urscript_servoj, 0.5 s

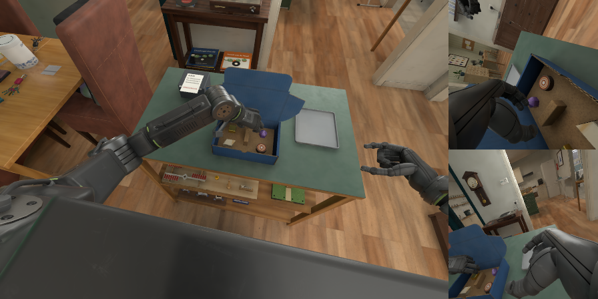R joints -45 52 35 129 98 -33 31, 390 -292 230, 23 85 -47, 97 -26 0, 36, tips 12 6 104, 13 73 105, 5 36 63, -9 34 56, -18 32 50. L joints 40 25 -54 99 50 -62 -45, 519 6 102, 43 4 -90, -1 100 5, 33, tips 13 -16 104, 20 -62 105, 6 -62 105, -8 -34 56, -18 -33 50. Torso joints 776. Base. Camera 117 12 629, 49 10 -87, 20 -98 0
servoj([-0.7903, 0.9124, 0.6148, 2.2545, 1.7128, -0.5795, 0.5342]) # right
rq_move(141) # right
set_thumb([0.012, 0.006, 0.104]) # right
set_index([0.013, 0.073, 0.105]) # right
set_middle([0.005, 0.036, 0.063]) # right
set_ring([-0.009, 0.034, 0.056]) # right
set_little([-0.018, 0.032, 0.050]) # right
servoj([0.6917, 0.4315, -0.9370, 1.7319, 0.8691, -1.0778, -0.7869]) # left
rq_move(151) # left
set_thumb([0.013, -0.016, 0.104]) # left
set_index([0.020, -0.062, 0.105]) # left
set_middle([0.006, -0.062, 0.105]) # left
set_ring([-0.008, -0.034, 0.056]) # left
set_little([-0.018, -0.033, 0.050]) # left
set_torso([0.776])
set_base([0.000, 0.000, 0.0000])

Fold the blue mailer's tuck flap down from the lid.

rq_move(0) # right
set_thumb([0.012, -0.010, 0.103]) # right
set_index([0.020, 0.090, 0.104]) # right
set_middle([0.006, 0.086, 0.105]) # right
set_little([-0.018, 0.033, 0.050]) # right
rq_move(150) # left
set_middle([0.005, -0.062, 0.105]) # left
set_base([0.000, 0.000, 0.0004])
